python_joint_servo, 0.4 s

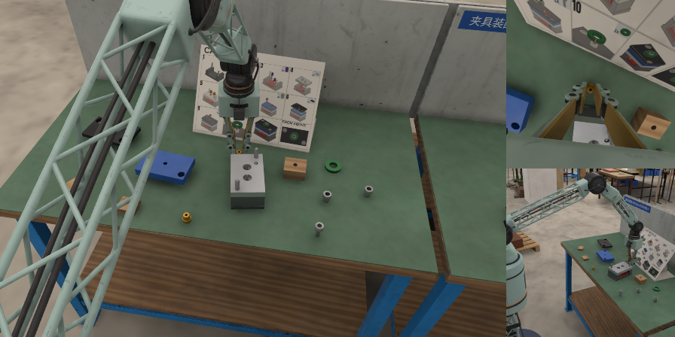R joints 5 62 76 0 42 -16, 971 -88 38, 0 0 -100, 19 -98 0, 20. Torso joints 253. Base. Camera 10 -265 943, 69 9 -71, 15 -99 2
arm.servo_j([0.094, 1.085, 1.319, 0.002, 0.736, -0.284])
arm.gripper.move(0.020)
torso.move(0.253)
base.move(0.000, 0.000, 0.000)

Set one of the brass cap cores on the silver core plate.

arm.servo_j([0.097, 1.034, 1.338, 0.003, 0.768, -0.287])
arm.gripper.move(0.014)
